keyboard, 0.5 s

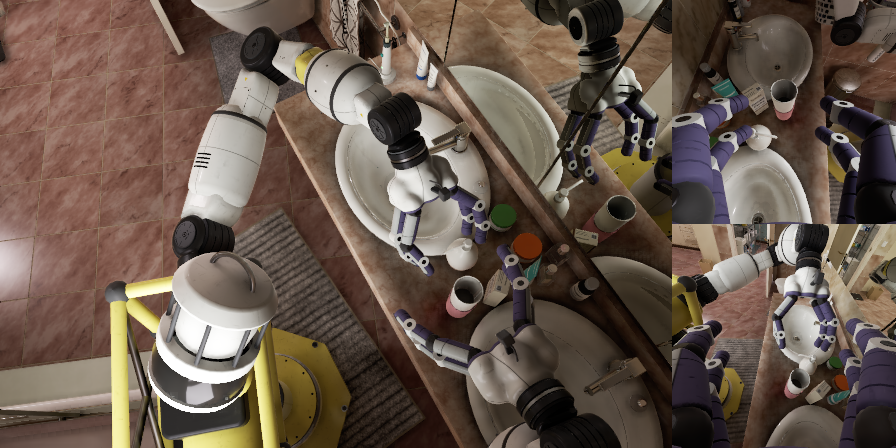R 172 1006 241, -40 44 81, 86 -14 50, 202, tips 29 -117 235, 29 116 235, -29 116 235, -29 -116 235. L 182 1162 392, 37 71 -59, -86 1 -52, 118, tips 30 72 234, 29 -72 235, -29 -71 234, -29 71 235. Camera 2204, -6 93 36, 100 7 0

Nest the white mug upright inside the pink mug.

esc
